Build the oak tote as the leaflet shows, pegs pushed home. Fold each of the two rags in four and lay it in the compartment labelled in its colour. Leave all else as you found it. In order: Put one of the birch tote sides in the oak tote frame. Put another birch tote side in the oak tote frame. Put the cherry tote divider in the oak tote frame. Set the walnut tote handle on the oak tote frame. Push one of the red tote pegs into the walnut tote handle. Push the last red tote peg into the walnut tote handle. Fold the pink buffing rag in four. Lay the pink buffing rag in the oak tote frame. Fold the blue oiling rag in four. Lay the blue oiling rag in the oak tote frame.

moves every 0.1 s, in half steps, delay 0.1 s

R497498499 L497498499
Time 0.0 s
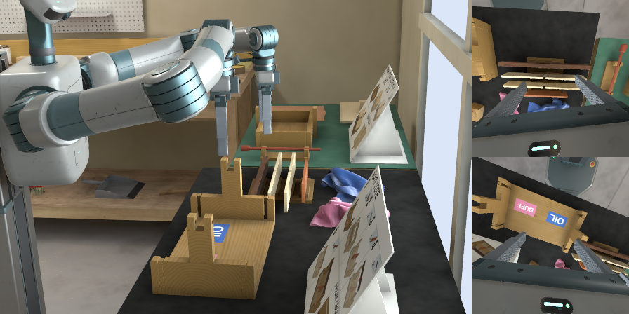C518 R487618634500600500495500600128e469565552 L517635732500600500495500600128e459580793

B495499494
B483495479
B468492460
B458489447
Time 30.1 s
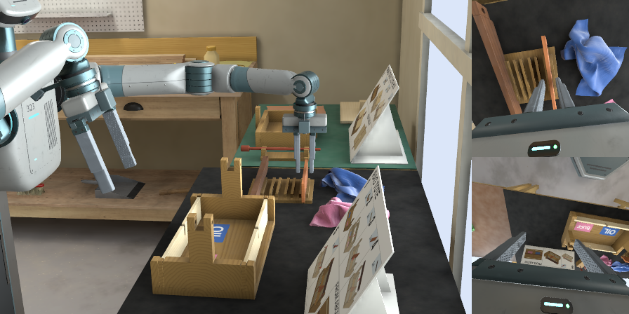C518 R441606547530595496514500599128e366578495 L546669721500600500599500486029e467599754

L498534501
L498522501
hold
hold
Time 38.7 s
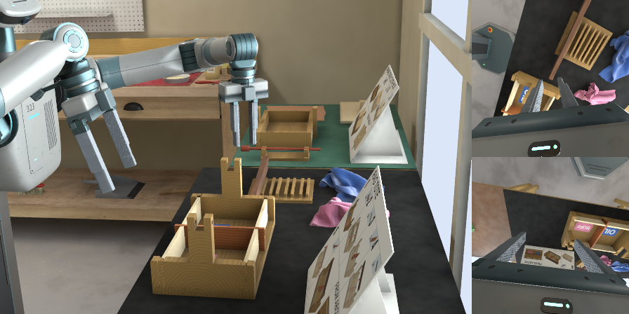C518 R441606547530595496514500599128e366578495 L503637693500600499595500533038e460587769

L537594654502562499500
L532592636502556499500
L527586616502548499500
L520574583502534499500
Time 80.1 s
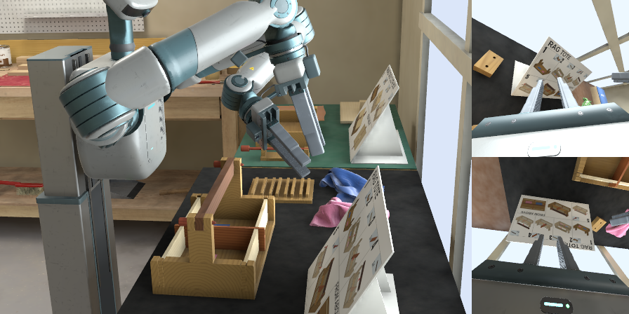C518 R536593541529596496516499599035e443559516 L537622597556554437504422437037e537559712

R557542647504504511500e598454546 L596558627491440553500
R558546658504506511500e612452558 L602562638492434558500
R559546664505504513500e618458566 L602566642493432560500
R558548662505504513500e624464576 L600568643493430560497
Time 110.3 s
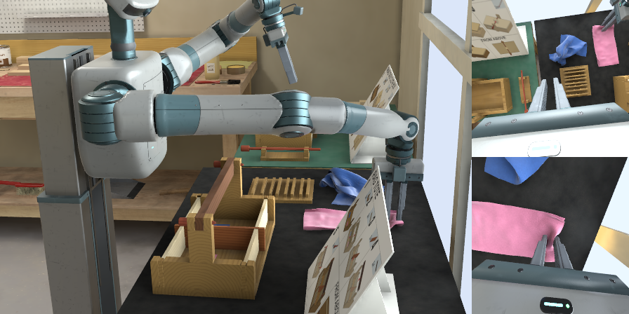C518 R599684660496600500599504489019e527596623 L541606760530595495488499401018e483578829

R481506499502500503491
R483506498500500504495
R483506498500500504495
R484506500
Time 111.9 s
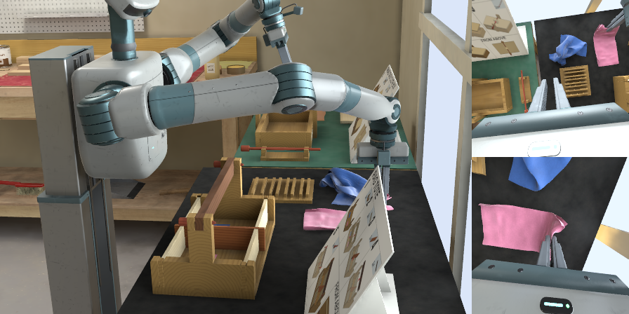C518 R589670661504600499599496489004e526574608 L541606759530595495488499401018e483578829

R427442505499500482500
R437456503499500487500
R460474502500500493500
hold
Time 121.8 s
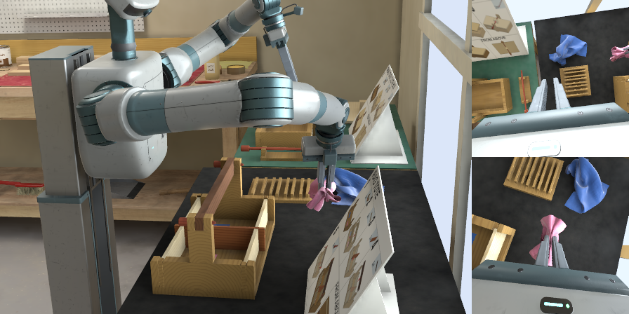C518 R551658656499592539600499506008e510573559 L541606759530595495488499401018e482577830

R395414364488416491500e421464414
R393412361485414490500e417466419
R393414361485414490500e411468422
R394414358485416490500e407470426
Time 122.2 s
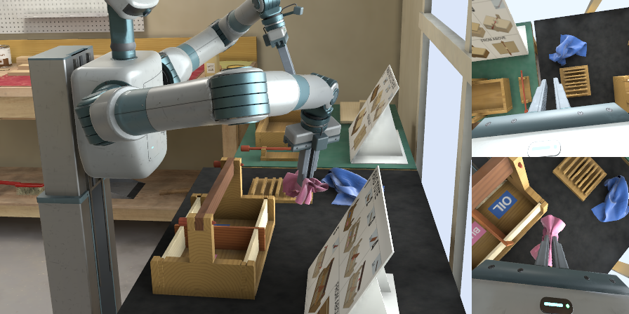C518 R533642632488595529584494554008e493565541 L541606759530595495488499401018e482577830

R395416357486416492500e405476430
R396420359486416492500e402482434
R401432363484418493500e404490437
R412462378486426492500e414504446
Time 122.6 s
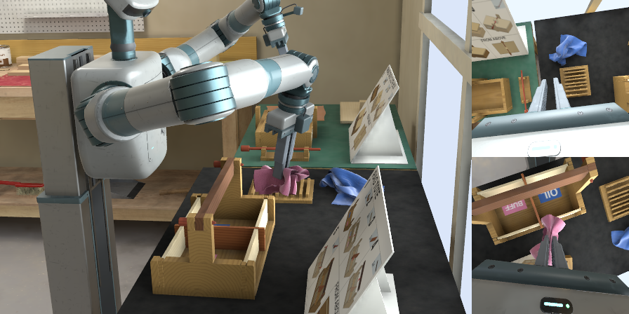C518 R517629610484598515551495586008e476562529 L541606759530595495488499401018e482578830

R427498397487438494500
R449538428491456496500
R468564456495474499500
R484568479
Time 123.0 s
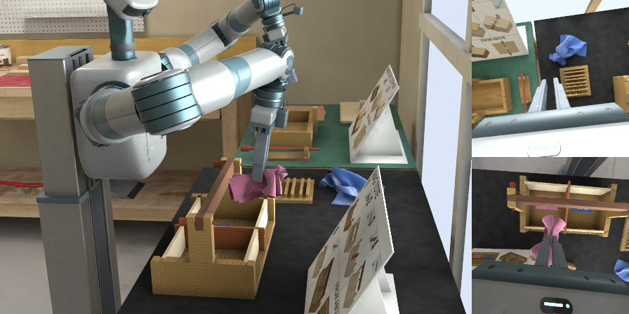C518 R506629594486599504520499598008e466566522 L541606759530595495488499401018e483578830

R493556492498494501500
R496532498
hold
hold
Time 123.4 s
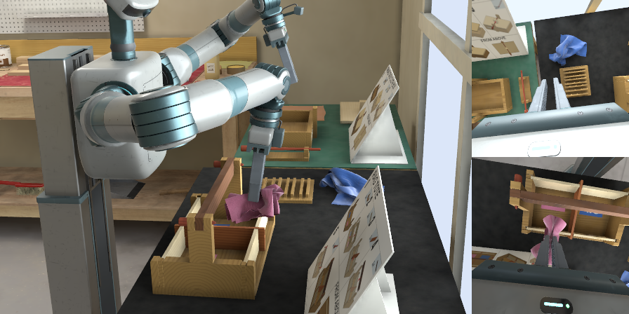C518 R505638592485599502516500599008e466570521 L541606759530595495488499401018e483577829

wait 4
R498498501
hold
hold
R492508502
R485520502499500503500e502502499
R470544503499500505500
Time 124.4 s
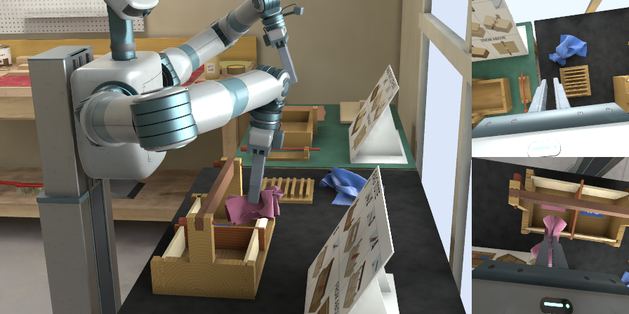C518 R505638592485599502516500599008e466570521 L541606759530595495488499401018e483577830

R457562506500500509500
R443574509501500513500
R433578511502500520500
R428576511503500526500
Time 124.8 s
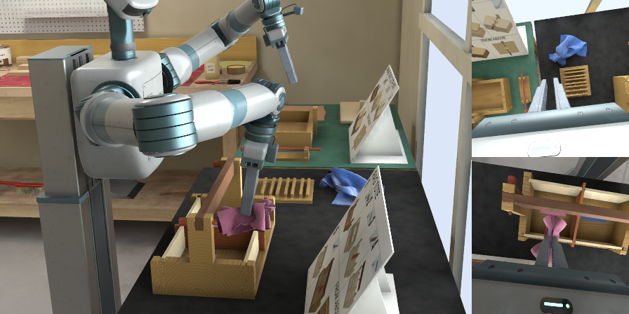C518 R498649593479598502516501599008e467575520 L541606759530595495488499401018e483577830

R428572511505500529500e514540501
R437570511505500529500
R446568510505500525500
R457568506504500519500
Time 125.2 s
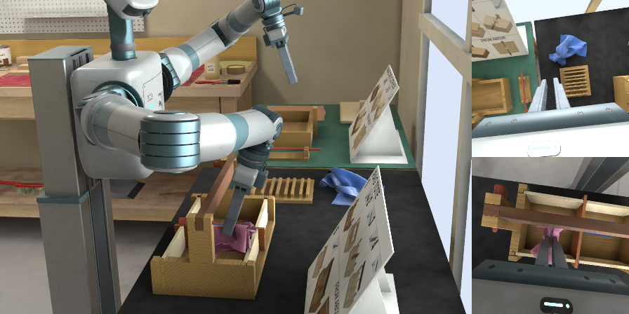C518 R487661595464593504516502599008e470582520 L541606759530595495488499401018e483577830

R468566504
R480558502
R487550501
R493540500
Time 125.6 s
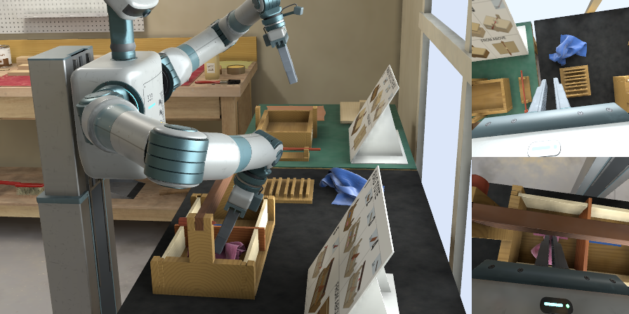C518 R482670596458591506517501599008e471587520 L541606759530595495488499401018e483577830

R496534500e510510506
R497524499e506506503
R498516501
R497510499
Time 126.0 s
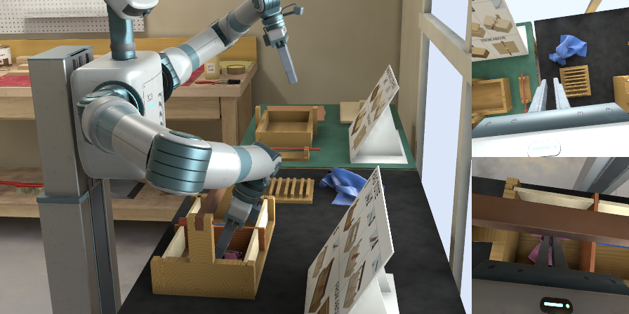C518 R482676596458591506517501599008e471590521 L541606759530595495488499401018e483577830

hold
hold
R499508498500500500507
hold
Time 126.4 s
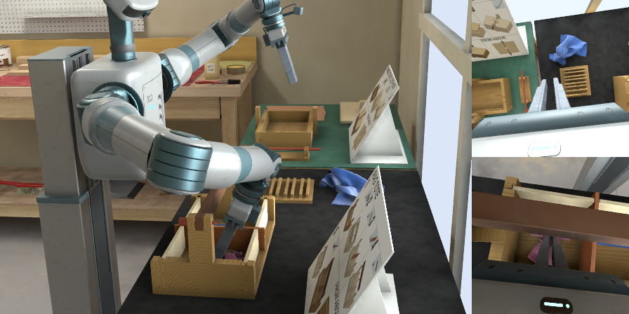C518 R482677596458591506517502599008e472590521 L541606759530595495488499401018e483578829

R501508497500500500516
R502506496
R502504496500500500515
R503504498
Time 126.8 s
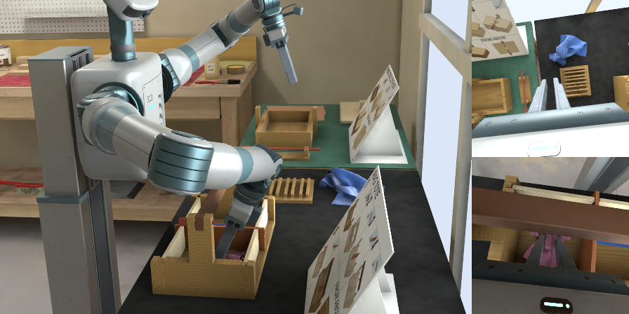C518 R482677596458590505516502599045e472590521 L541606759530595495488499401018e483578829

R503504498
R502504499501500497500
R501504497
hold
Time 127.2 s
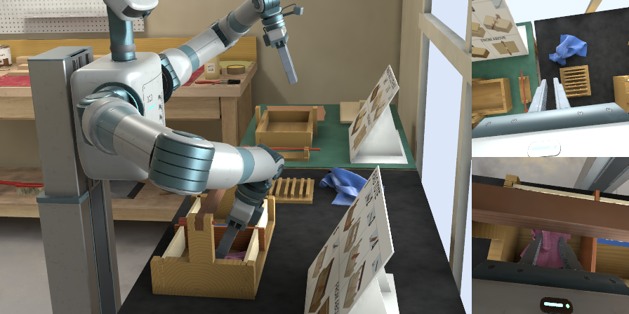C518 R483677596457590505516502599045e473590521 L541606759530595495488499401018e483578829

hold
R499504498500500500513
R497504499500500500526
R495504499
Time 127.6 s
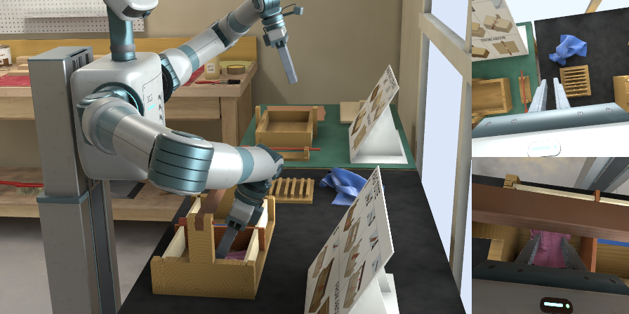C518 R483677596458590505516502599071e473590521 L541606759530595495488499401018e483578829

R493504500501500497513
hold
R493504500500500500514
R493504500500500500500
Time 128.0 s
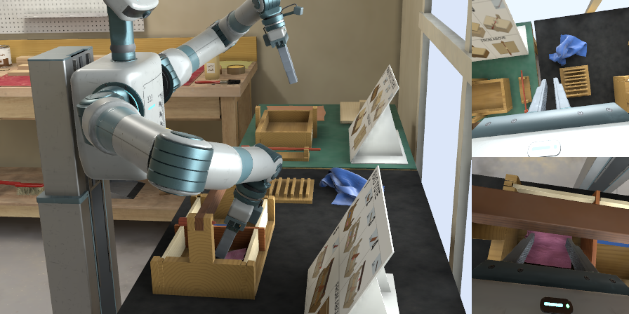C518 R482677596458591505516502599096e472590521 L541606759530595495488499401018e483578829

R493504500
R493504500
hold
hold
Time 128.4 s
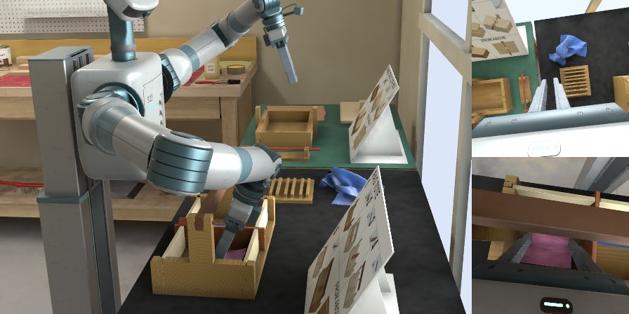C518 R482677596458591505516502599096e472590521 L541606759530595495488499401018e483578829

hold
R497500499 L508508493500492500500
R501492497 L522520485499484503500
R508476498 L548542470497470506500
R518460495502500499500 L573562458496458509506
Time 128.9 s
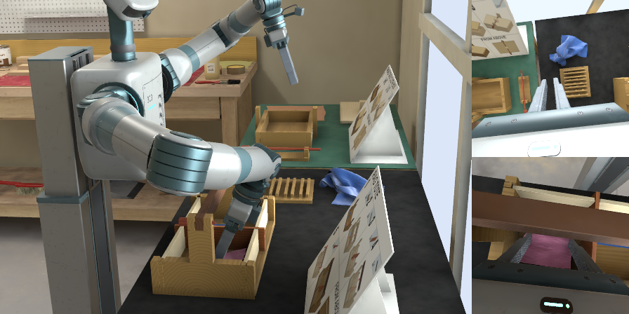C518 R482677596458591505516502599097e472590521 L543608758530595496493498400018e486578828

R528438496 L595582445494444513500e599496439
R535424494 L611598436493434516500e613500424
R542404492501500497500 L619606430494426517500e621506410
R549390493501500495500 L622610428494424517506e623518397
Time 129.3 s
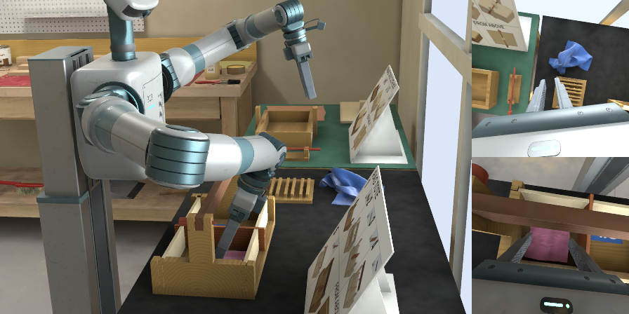C518 R487667595459591506516501599097e471584521 L559621750522598501524496403024e503577817

R555378496500500488500 L622610428493424516500e616524392
R561374502498500485492 L624608427493424516506
R568392523496502481500 L622608428493424516500
R575418551495504480485e553440544 L622608428493424516500
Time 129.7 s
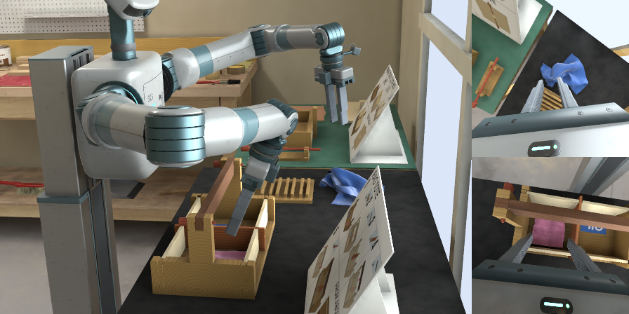C518 R495650594464593506516500599089e470576521 L577637739511599504558497419036e517580804

R585460588496506481500e587452568 L617608431494430513500
R593492618496508484485e615466589 L607606437494436510500
R597518641497510486500e631482607 L582596451495450507500
R598528651498512485486e631490621 L560584464496462505500
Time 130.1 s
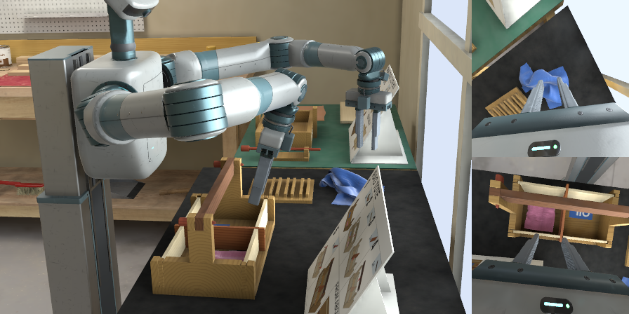C518 R510641608474597504520501598059e487567535 L598657727499600503588502452036e535590779

R597534657498512485500e625498629 L532562479
R597536657500512484492e616502639 L515544489
R598538658501512486500e606510642 L502524496499496498500
R599538657501512486500e597516645 L500512500
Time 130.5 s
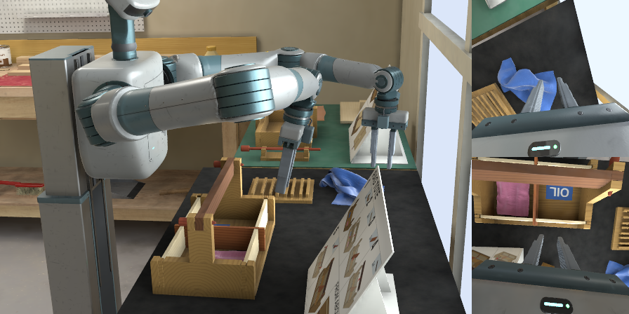C518 R527646634482598504526501597037e506566557 L604668723497600501593504464036e537595773

R600538655498510485500e587520653
R600538655498510485500e577526654 L498500501500500500500
R600538655498512485500e566528660 L497498499
R600538655500512484500e556534662
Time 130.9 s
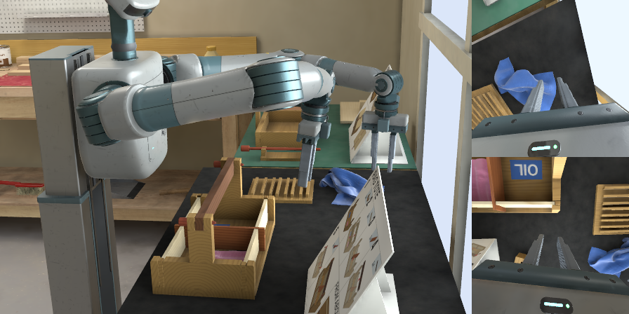C518 R543653659489599504532500595037e520569583 L604669724497600501593503464036e537595773

R598538651500512484500e545534668
R595540646500510484500
R585542629499510487500
R569548605499508487500
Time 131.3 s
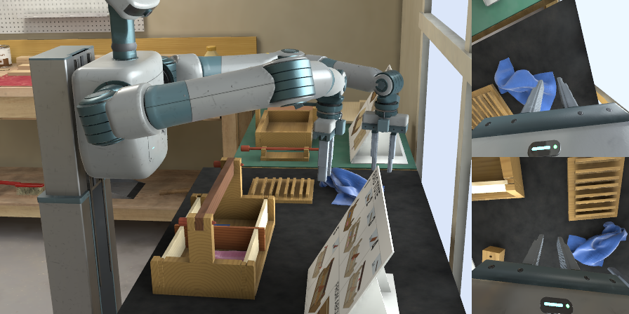C518 R559659684496600503538498593037e526574609 L604669724497600501593503464036e537595773

R548548572
R528546541
R514536517
R505526504501502497500
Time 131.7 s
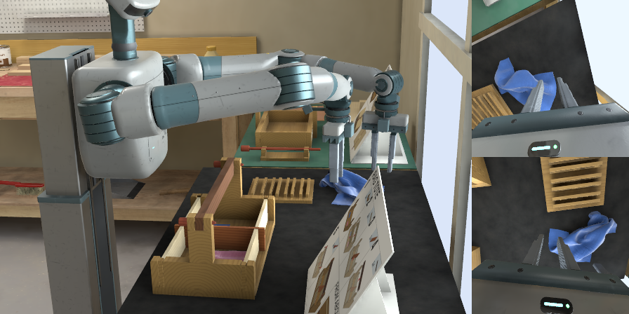C518 R567667697500600503540497592037e527581621 L604669724497600501593503464036e537595773

R502514499
hold
hold
hold
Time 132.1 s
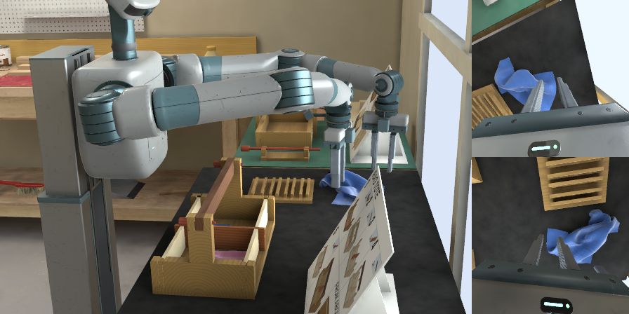C518 R567669697501600503541497591037e527582622 L604669724497600501593503464036e537595773

hold
hold
hold
R496498498
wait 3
R496506498 L497506499
R496518498 L499518498500498500500
R496538498 L498538497500494500500
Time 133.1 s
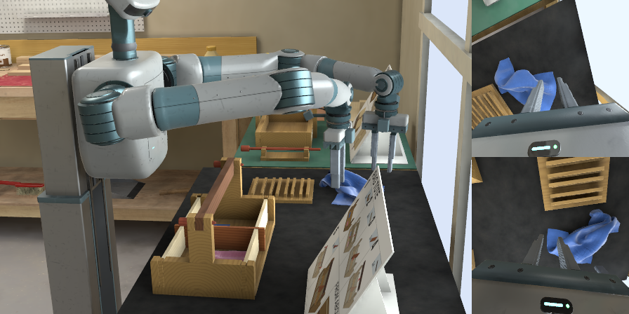C518 R567670697501600503541497591037e527582621 L604669724497600501593503464036e537595773

R496554498 L500554496500492500500
R498562497 L498562497500490500500
R498560497 L498560497500492500500
R496548498 L499548498502494499500
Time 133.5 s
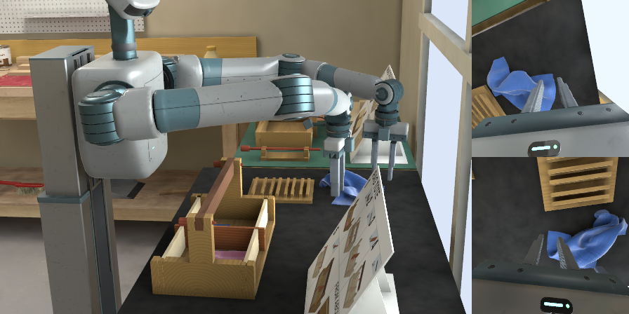C518 R567679697501600503541497591037e527589622 L605679723496600501595504468036e537601771

R496534498 L499534498
R497520499 L499520498
R499512498 L496510498
hold
